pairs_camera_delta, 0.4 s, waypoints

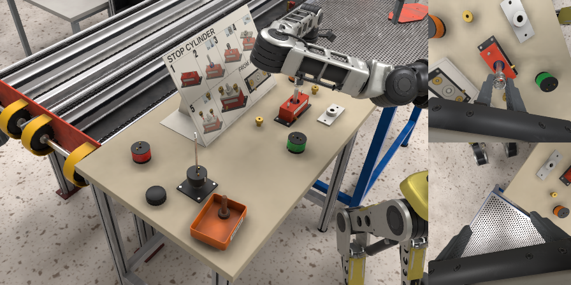R 609 -381 1294, 0 73 68, -99 11 -12, 110. L 264 -201 1324, -1 74 68, 8 68 -73, 23. Base. Camera 1699, 0 -73 -68

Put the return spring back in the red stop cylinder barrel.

R: position x=+0 y=+0 z=-1 | L: position x=-1 y=+16 z=+16 rotation rx=+0.4 ry=+0.2 rz=-0.1 grip=-4 | base forward=+0 left=+0 turn_left=+0.0
